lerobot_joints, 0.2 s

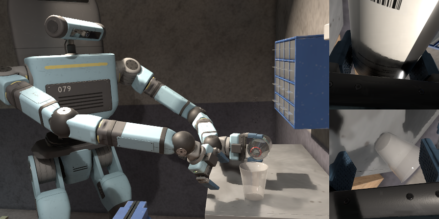R joints 70 -15 -82 32 -81 43 -159, 735 238 985, 16 69 -70, -26 72 64, 94. L joints 39 41 -53 86 -37 -67 12, 751 431 1033, 84 54 0, -8 12 99, 75. Torso joints 401. Camera 1451 -439 1376, -82 55 -17, 56 83 -6
{"right_j1.pos": 69.8, "right_j2.pos": -14.6, "right_j3.pos": -82.0, "right_j4.pos": 32.5, "right_j5.pos": -81.3, "right_j6.pos": 43.3, "right_j7.pos": -159.2, "right_grip.pos": 100, "left_j1.pos": 39.1, "left_j2.pos": 40.9, "left_j3.pos": -52.8, "left_j4.pos": 86.5, "left_j5.pos": -37.1, "left_j6.pos": -66.9, "left_j7.pos": 12.0, "left_grip.pos": 80, "t1.pos": 401.0}

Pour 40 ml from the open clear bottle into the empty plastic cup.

{"right_j1.pos": 69.8, "right_j2.pos": -14.4, "right_j3.pos": -82.1, "right_j4.pos": 33.0, "right_j5.pos": -81.4, "right_j6.pos": 43.2, "right_j7.pos": -158.9, "right_grip.pos": 100, "left_j1.pos": 39.2, "left_j2.pos": 41.0, "left_j3.pos": -52.9, "left_j4.pos": 86.7, "left_j5.pos": -37.2, "left_j6.pos": -67.0, "left_j7.pos": 11.6, "left_grip.pos": 69, "t1.pos": 401.2}
